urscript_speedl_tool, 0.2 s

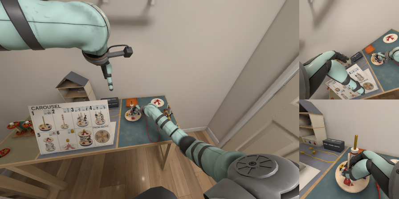R -125 565 528, -67 74 -9, -17 -3 98, 6, tips 13 29 105, 18 48 105, 3 48 106. L -152 191 344, 0 100 0, 40 0 -91, 81, tips 13 10 103, 18 -89 104, 3 -90 105. Base. Camera 653, 1 63 78, 100 -2 0

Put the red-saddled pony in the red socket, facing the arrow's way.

speedl(in_tool([0.000, 0.000, 0.000, 0.00, 0.00, 0.00]), a=5) # right
rq_move(229) # right
set_thumb([0.000, -0.018, 0.004]) # right
set_index([0.001, 0.013, 0.003]) # right
set_middle([-0.001, 0.011, 0.004]) # right
speedl(in_tool([0.000, 0.000, 0.000, 0.00, 0.00, 0.00]), a=5) # left
rq_move(0) # left
set_thumb([0.000, 0.000, 0.000]) # left
set_index([0.000, 0.000, 0.000]) # left
set_middle([0.000, 0.000, 0.000]) # left
set_base([0.000, 0.000, 0.00])
